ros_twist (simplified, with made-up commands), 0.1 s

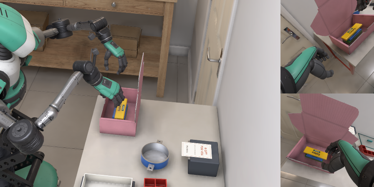R 547 -70 1028, -5 35 -94, 99 -9 -8, 40, tips 15 20 124, 21 74 125, 4 75 125, -13 75 122, -28 77 109. L 520 205 977, -7 -16 -98, -95 32 1, 44, tips 15 -16 125, 21 -75 125, 4 -75 125, -13 -76 122, -28 -79 109. Base. Camera 725 -1425 2095, -3 79 -61, 99 9 6

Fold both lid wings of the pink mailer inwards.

right_twist: {linear: {x: 0.000, y: 0.000, z: 0.000}, angular: {x: 0.00, y: 0.00, z: 0.00}}
right_gripper: {position: 0.040}
right_thumb: {thumb_x: 0.000, thumb_y: 0.000, thumb_z: 0.000}
right_index: {index_x: 0.000, index_y: 0.000, index_z: 0.000}
right_middle: {middle_x: 0.000, middle_y: 0.000, middle_z: 0.000}
right_ring: {ring_x: 0.000, ring_y: 0.000, ring_z: 0.000}
right_little: {little_x: 0.000, little_y: 0.000, little_z: 0.000}
left_twist: {linear: {x: 0.151, y: -0.007, z: 0.123}, angular: {x: -0.44, y: 0.19, z: 0.44}}
left_gripper: {position: 0.042}
left_thumb: {thumb_x: 0.000, thumb_y: 0.000, thumb_z: 0.000}
left_index: {index_x: 0.000, index_y: 0.021, index_z: -0.005}
left_middle: {middle_x: 0.000, middle_y: 0.000, middle_z: 0.000}
left_ring: {ring_x: 0.000, ring_y: 0.000, ring_z: 0.000}
left_little: {little_x: 0.000, little_y: 0.000, little_z: 0.000}
cmd_vel: {linear: {x: 0.000, y: 0.000}, angular: {z: 0.00}}
